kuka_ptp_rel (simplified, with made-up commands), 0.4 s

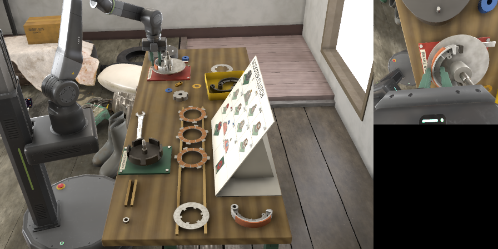R joints -30 30 86 0 63 -44, 504 182 62, 0 0 -100, 96 -28 0, 22. Torso joints 362. Base. Camera 223 -1579 929, 19 80 -57, 97 -26 -4

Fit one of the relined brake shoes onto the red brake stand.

PTP_REL {A1 0.01, A2 0.10, A3 -0.06, A4 0.00, A5 0.06, A6 0.02}
GRIP(31.7)
